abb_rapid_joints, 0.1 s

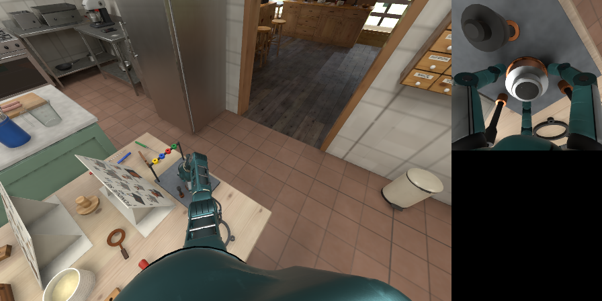R joints 14 35 51 36 -66 114, 602 -71 843, 0 -1 -100, -74 -68 0, 82, tips 0 -49 152, 43 25 152, -43 25 152. Torso joints 751. Base. Head -26 49. Camera 101 -34 1643, 59 -29 -75, -43 -90 0
MoveAbsJ [14.1,35.2,51.0,35.7,-66.2,114.2], vmax, fine, tool0;
g_MoveTo 81.8;
Set_thumb [0.0,-49.0,152.3];
Set_index [42.7,24.6,152.3];
Set_middle [-42.7,24.6,152.2];
Set_torso [750.9];
Set_base [0.0,0.0,0.0];
Set_head [-25.7,48.7];

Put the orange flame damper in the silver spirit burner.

MoveAbsJ [14.1,34.2,59.3,34.1,-72.1,118.7], vmax, fine, tool0;
g_MoveTo 82.8;
Set_thumb [0.0,-49.5,152.3];
Set_index [42.7,24.8,152.3];
Set_middle [-43.0,24.9,152.2];
Set_head [-25.6,48.7];
